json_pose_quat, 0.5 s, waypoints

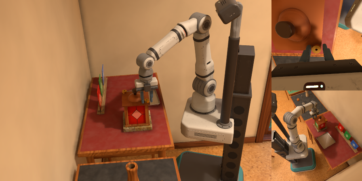R 327 325 188, 0 0 -100, -89 -45 -1, 35. Base. Camera -48 1533 997, 29 -81 -51, -95 -30 -6
{"arm": {"position": [0.327, 0.325, 0.188], "rotation": [0.003, -0.851, 0.525, -0.001], "gripper": 0.035}, "base": [0.000, 0.000, 0.000]}

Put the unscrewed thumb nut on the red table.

{"arm": {"rotation": [0.005, -0.411, 0.912, 0.001]}}
